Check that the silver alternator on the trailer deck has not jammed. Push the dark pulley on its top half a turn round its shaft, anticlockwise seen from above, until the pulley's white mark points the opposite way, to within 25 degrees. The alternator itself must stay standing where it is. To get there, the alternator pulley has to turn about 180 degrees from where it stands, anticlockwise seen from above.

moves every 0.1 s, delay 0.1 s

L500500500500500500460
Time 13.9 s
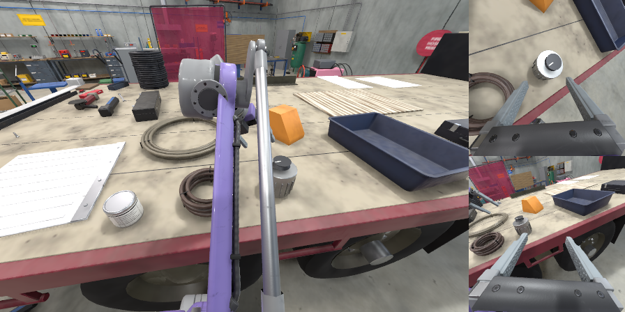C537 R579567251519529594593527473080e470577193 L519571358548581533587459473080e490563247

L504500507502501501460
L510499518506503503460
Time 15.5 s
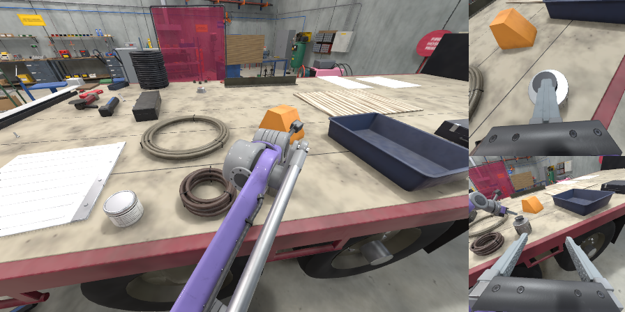C537 R579567251519529594593527473080e470577193 L547591366541562566575518436000e469567237

hold
L500500501
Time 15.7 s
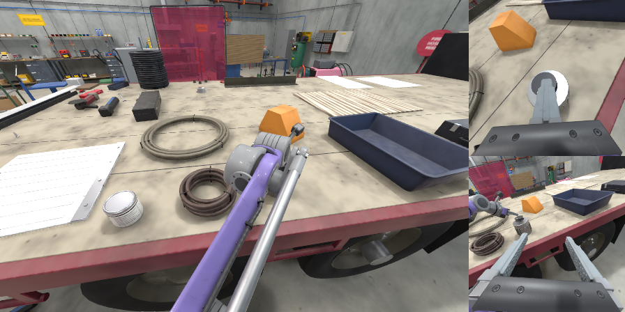C537 R579567251519529594592527473080e470577193 L547592367542561567574519436000e468567237

hold
hold
L501501501
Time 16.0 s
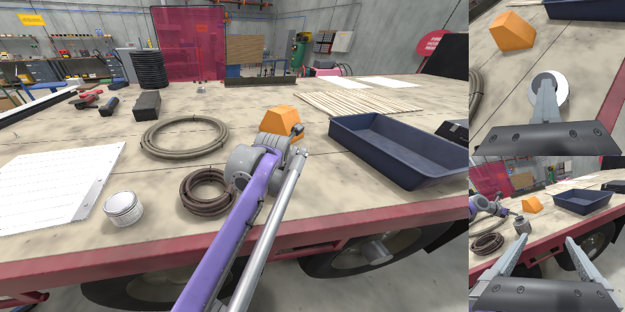C537 R579567251519529594592527473080e470577193 L547592367542561567574519436000e469567237

L505508506500500501500
L508515510
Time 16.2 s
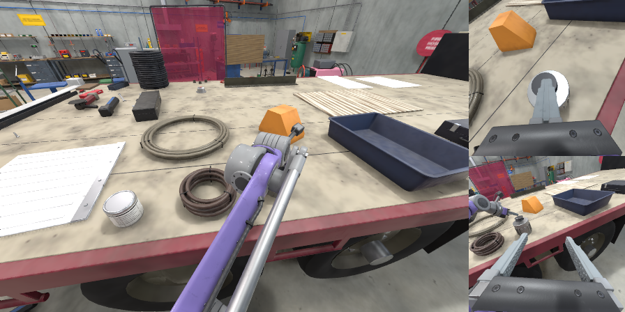C537 R579567251519529594593527473080e470577193 L548593368542562567574519436000e469566238

L508517511
L506514509
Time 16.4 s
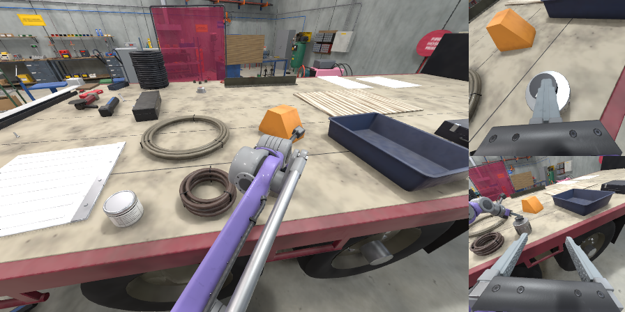C537 R579567251519529594592527473080e470577193 L549596370542562567574520436000e469566239

L504508508
L503504509
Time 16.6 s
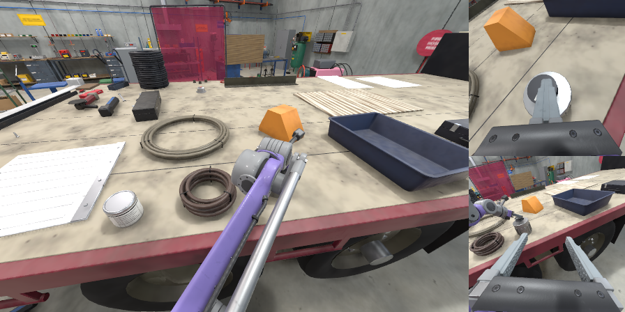C537 R579567251519529594593527473080e470577193 L551598372542561567574519436000e471565242

L502504513
L500504514
